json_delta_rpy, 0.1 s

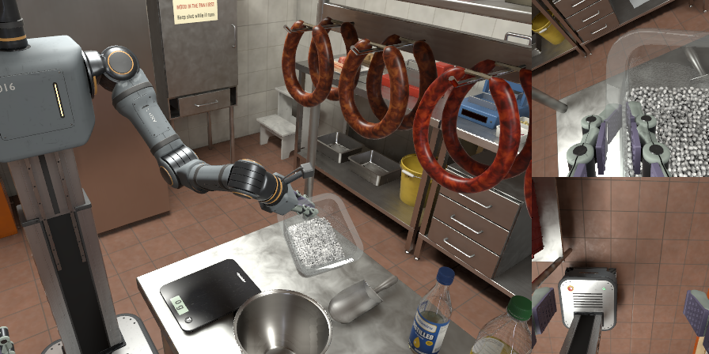R 643 -215 240, 0 0 -100, 0 -100 0, 106. L 558 489 243, -4 78 -62, 91 -22 -34, 12. Camera 1192 -67 823, -71 48 -51, 55 83 2

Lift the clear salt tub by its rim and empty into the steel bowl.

{"left": {"position": {"x": 9.8, "y": -3.3, "z": 8.5}, "rotation": {"roll": 1.9, "pitch": 2.5, "yaw": -2.1}, "grip": 0.00}}
